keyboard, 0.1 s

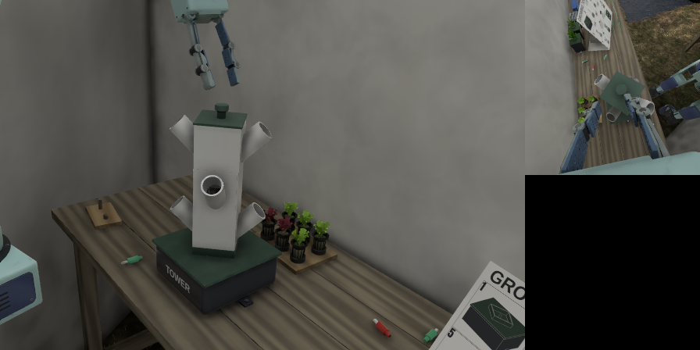R -70 202 945, 34 87 -36, -74 1 -67, 53. Base. Camera 653, 3 40 92, 100 -7 0

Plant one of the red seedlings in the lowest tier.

> d5 f14 w19 q1
